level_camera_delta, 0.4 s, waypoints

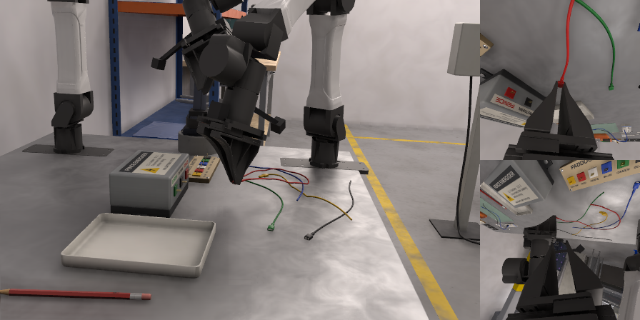R -70 126 940, 32 73 -60, 42 45 79, 20. L 5 262 788, -24 94 -25, 67 -3 -74, 9. Camera 1168, 1 28 96, 100 -4 0

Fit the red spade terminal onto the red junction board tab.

R500500500 L504462509532471522491
